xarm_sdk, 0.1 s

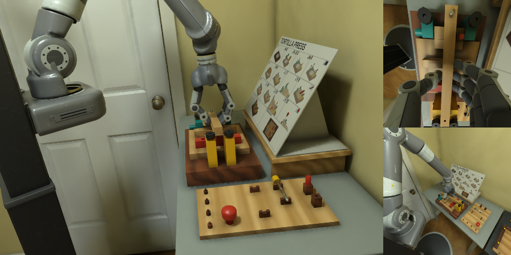R 453 -212 134, 2 -2 -100, 83 -56 3, 19, tips 0 -21 176, 30 21 178, 0 21 178, -30 20 177. Base. Camera -100 -926 461, 51 78 -36, 81 -58 -11
arm.set_servo_cartesian([453.1, -212.3, 134.1, 178.4, 0.0, 56.0])
arm.set_gripper_position(103)
arm.move_thumb(0.0, -21.1, 175.8)
arm.move_index(30.3, 20.9, 178.0)
arm.move_middle(0.0, 20.8, 177.7)
arm.move_ring(-30.3, 20.4, 177.5)
base.move(0.0, 0.0, 0.0)

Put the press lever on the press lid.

arm.set_servo_cartesian([453.2, -210.9, 134.0, 178.4, -0.2, 56.0])
arm.set_gripper_position(19)
arm.move_thumb(0.0, -3.2, 168.9)
arm.move_index(30.3, 10.1, 174.2)
arm.move_middle(0.0, 11.8, 174.8)
arm.move_ring(-30.3, 10.6, 174.6)
base.move(0.1, 0.0, 0.0)
